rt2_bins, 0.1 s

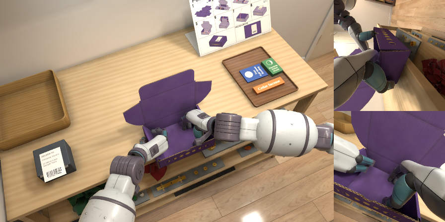R 731 28 825, 3 18 -98, 100 2 4, 60, tips 21 18 153, 30 98 155, 6 98 154. L 777 181 838, 77 0 -64, 1 100 1, 25, tips 22 -37 153, 30 -85 155, 6 -80 154. Base. Camera 272 272 1808, 51 -17 -84, -39 -92 -5

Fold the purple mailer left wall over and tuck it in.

0 128 128 128 128 128 128 127 128 128 128 128 128 128 128 128 128 128 129 128 128 128 128 255 129 120 125 128 133 127 128 131 127 128 128 128
